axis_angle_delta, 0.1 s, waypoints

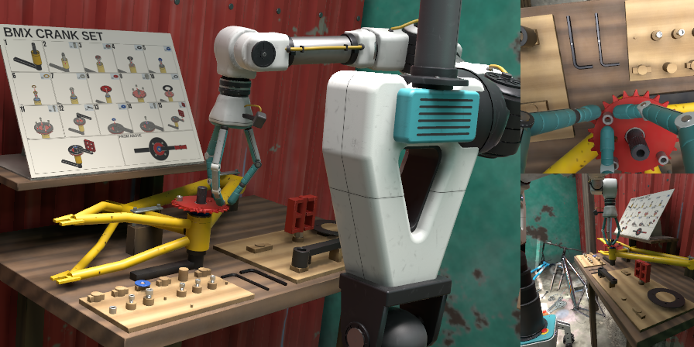R 524 -72 144, 0 0 -100, 45 89 0, 16, tips 0 -15 199, 12 7 199, -13 8 199. Base. Camera -675 800 531, 76 -61 -22, -60 -79 11

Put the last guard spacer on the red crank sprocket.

position: -0.8 0.6 3.0; rotation: -0.93 0.38 0.00 0.5; gripper: 2.4; thumb: 0.0 -0.4 0.0; index: 0.4 0.2 0.0; middle: -0.3 0.2 0.0
base: 0.0 0.0 0.0
